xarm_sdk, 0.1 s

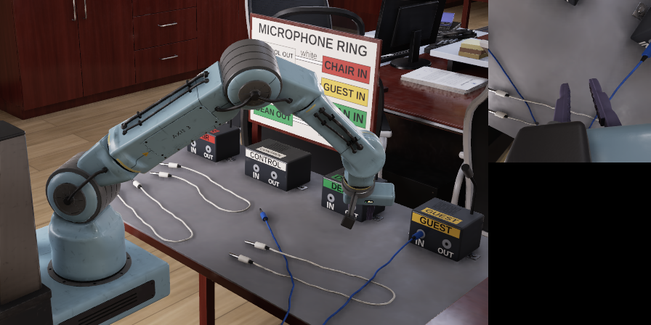R 554 -291 100, 33 27 -90, 64 -77 0, 27. Base. Camera -639 -1116 814, 66 64 -39, 70 -71 1
arm.set_servo_cartesian([554.3, -290.8, 99.5, 179.9, -25.3, 39.6])
arm.set_gripper_position(324)
base.move(0.0, 0.0, 0.0)

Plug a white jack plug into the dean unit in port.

arm.set_servo_cartesian([525.0, -262.5, 98.5, 179.9, -25.3, 54.1])
